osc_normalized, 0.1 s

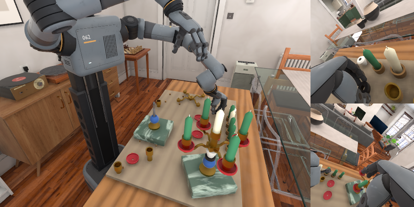R 555 85 404, 0 0 -100, 100 0 0, 96, tips 17 -13 122, 29 106 123, 6 107 125, -18 107 121. L 619 329 56, 1 -1 -100, -33 -94 1, 26, tips 16 -23 124, 25 -65 125, 6 -66 124, -14 -42 57. Base. Camera 869 -441 567, -57 63 -53, 75 67 -1

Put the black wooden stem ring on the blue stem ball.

[0.000, 0.000, 0.000, 0.000, 0.000, 0.000, -1.00, 0.000, 0.000, 0.000, 0.000, 0.000, 0.000, 0.000, 0.000, 0.000, 0.000, 0.000, 0.000, -0.085, 0.013, 0.110, 0.001, -0.001, -0.038, 0.77, 0.000, -0.009, -0.003, 0.000, 0.010, 0.000, 0.000, 0.007, -0.001, 0.000, 0.000, 0.000, 0.000, 0.000, -0.001]
